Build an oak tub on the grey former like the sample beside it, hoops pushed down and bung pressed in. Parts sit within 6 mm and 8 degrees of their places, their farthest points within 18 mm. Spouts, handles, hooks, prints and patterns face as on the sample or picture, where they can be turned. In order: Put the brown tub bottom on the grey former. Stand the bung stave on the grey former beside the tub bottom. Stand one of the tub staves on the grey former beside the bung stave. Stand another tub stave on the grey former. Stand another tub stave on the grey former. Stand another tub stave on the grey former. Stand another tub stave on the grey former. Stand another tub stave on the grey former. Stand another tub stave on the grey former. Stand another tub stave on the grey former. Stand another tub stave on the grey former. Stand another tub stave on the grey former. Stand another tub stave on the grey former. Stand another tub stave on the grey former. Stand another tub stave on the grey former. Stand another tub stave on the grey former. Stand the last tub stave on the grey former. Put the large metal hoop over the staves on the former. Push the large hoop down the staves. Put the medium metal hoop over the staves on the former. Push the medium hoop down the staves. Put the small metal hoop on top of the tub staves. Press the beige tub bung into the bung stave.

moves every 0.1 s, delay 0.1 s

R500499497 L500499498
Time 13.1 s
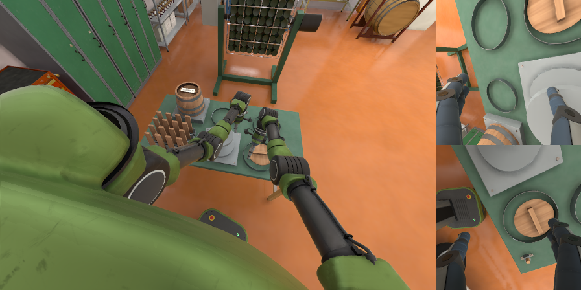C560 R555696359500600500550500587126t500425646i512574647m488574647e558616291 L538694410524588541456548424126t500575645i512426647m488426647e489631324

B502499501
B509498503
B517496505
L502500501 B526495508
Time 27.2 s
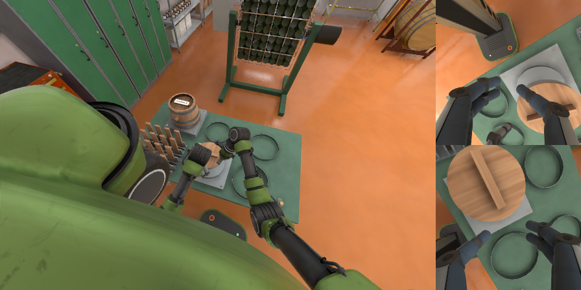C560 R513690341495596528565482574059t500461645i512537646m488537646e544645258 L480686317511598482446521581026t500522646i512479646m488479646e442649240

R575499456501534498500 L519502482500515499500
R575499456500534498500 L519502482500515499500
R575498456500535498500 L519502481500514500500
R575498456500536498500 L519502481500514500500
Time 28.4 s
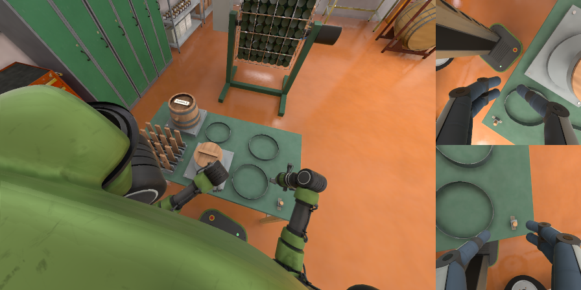C560 R591688297529596508588477458059t500461645i512537646m488537646e552656212 L500688299501598478494522597026t500522646i512479646m488479646e427648252

R575496456498539497500 L520502481500515500500
R575496456498538497500 L519502481500515500500
R575496456498538498500 L518502482500514500500
R576497456498538498500 L517502484500513500500
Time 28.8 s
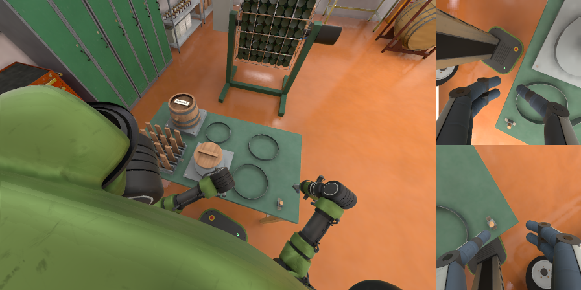C560 R612687284531595495565475429059t500461645i512537646m488537646e552656213 L505689294498598479509521597026t500522646i512479646m488479646e427649257

R576497456498537498500 L515501486499511500500
R576496456498536498500 L513501487499510499500
R576496455498535498500 L511501489499508499500
R576496455498535499500 L509501490500506500500
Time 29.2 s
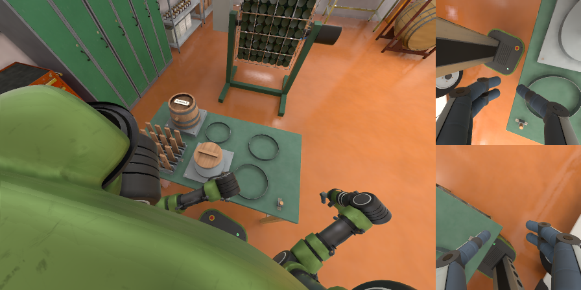C560 R637686270526595481530473408059t500461645i512537646m488537646e558655218 L510690289495598479521522595026t500522646i512479646m488479646e428650262

R575495455498534499500 L508501492500504500500
R572495456498532499500 L506500492
R563495460498528499500 L505500494
R552496467499522499500 L504500494500501500500
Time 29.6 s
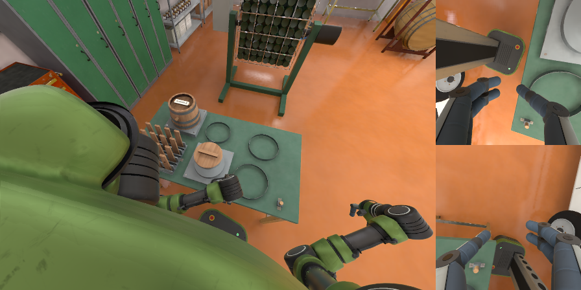C560 R660685255516594471494471404059t500461645i512537646m488537646e572654223 L513690287494598479526522594026t500522646i512479646m488479646e429651264

R538496476499516499500 L503500495
R525497484499511499500 L502500496
R513497491
hold
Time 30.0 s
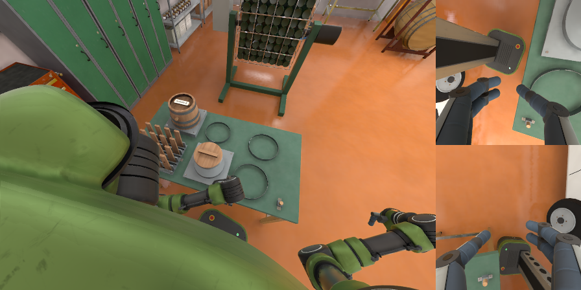C560 R673685247511594467476470408059t500461645i512537646m488537646e582651225 L514690286494598479526522594026t500522646i512479646m488479646e430651265

hold
R500499500
hold
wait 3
R498499501 L498500500
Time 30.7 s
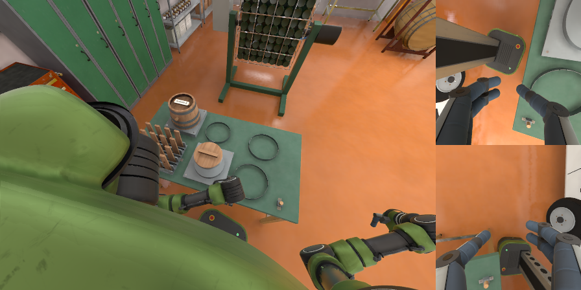C560 R674684247511594467475470408059t500461645i512537646m488537646e584650225 L514690285494598479526522594026t500522646i512479646m488479646e430651265

hold
hold
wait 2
B500502500
B500508500
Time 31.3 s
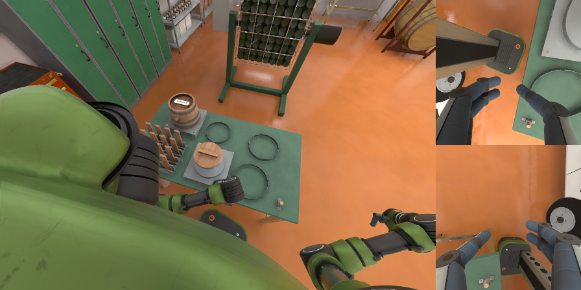C560 R674684247511594467475470408059t500461645i512537646m488537646e584650225 L514690285494598479526522594026t500522646i512479646m488479646e430651265

L498500500 B501516499
B501525499
R495497502500500499500 B502534499
B502542499
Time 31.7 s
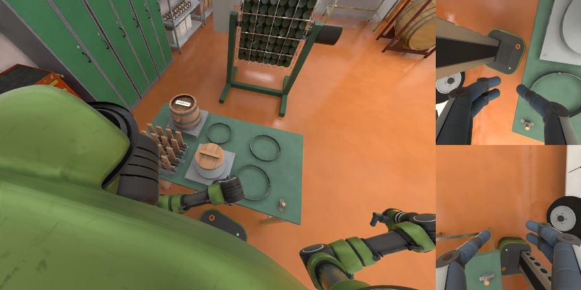C559 R673685248510594467475470408059t500461645i512537646m488537646e582650226 L513690286493598479526522594026t500522646i512479646m488479646e428651266

B502548498
B502554497
B503559497
B503564498
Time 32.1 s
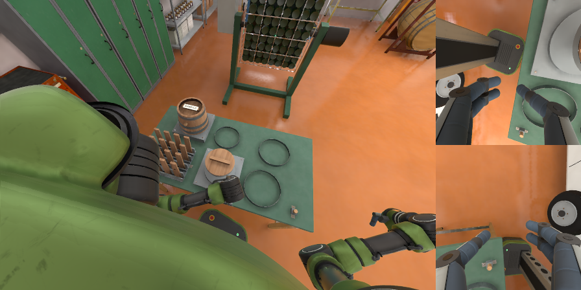C560 R673684247511594467475470408059t500461645i512537646m488537646e583650225 L514690286494598479526522594026t500522646i512479646m488479646e430651265

B503567498
B503569497
B504570497
B504570497
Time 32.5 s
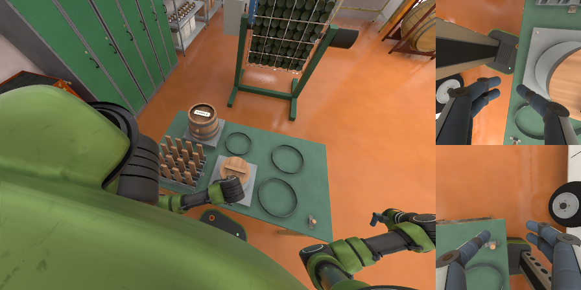C560 R673684247511594467475470408059t500461645i512537646m488537646e580650227 L514690286494598479526522594026t500522646i512479646m488479646e427651267

B503569497
B503567498
B503564498
B503560498
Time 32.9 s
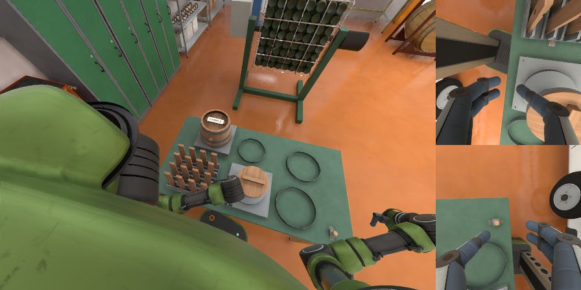C560 R674684247511594467475470408059t500461645i512537646m488537646e584650224 L514690285494598479526522594026t500522646i512479646m488479646e431651265

B502555498
B502548498
B502541498
B502534498
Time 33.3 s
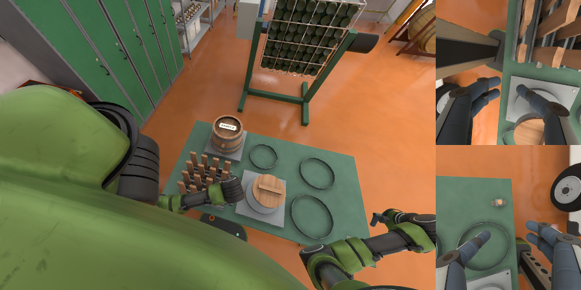C560 R674684247511594467474470408059t500461645i512537646m488537646e585650224 L515690285494597479526522594026t500522646i512479646m488479646e431651264

B501526499
B500517500
B500509500
hold
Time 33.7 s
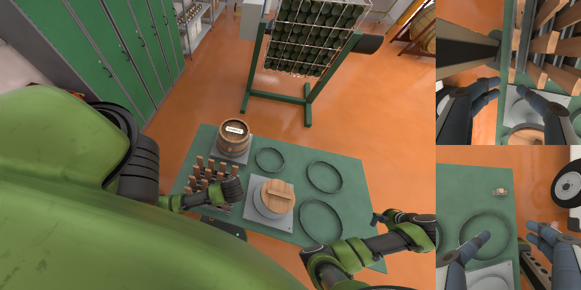C560 R674684247511594467474470408059t500461645i512537646m488537646e585650224 L515690285494597479526522594026t500522646i512479646m488479646e431651264

hold
hold
hold
R498498500
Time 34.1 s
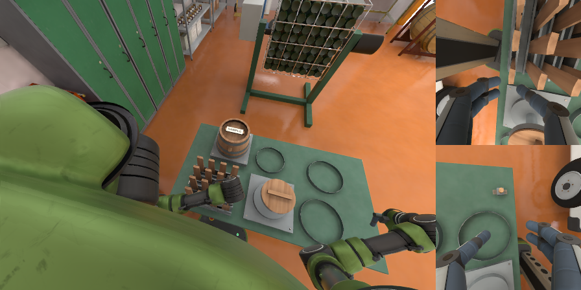C559 R673685247511594467475470408059t500461645i512537646m488537646e583650225 L514690286494598479526522594026t500522646i512479646m488479646e430651265

hold
hold
hold
hold
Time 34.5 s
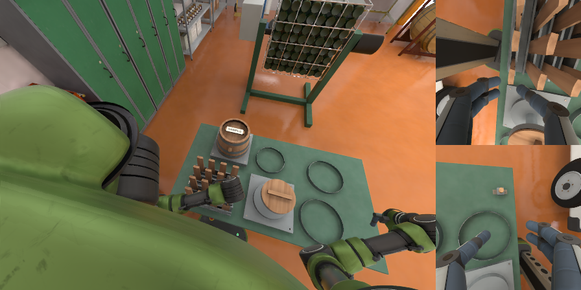C560 R674684247511594467475470408059t500461645i512537646m488537646e584650225 L514690285494598479526522594026t500522646i512479646m488479646e430651265

L498508499
L497518498
L496529497
L496533496
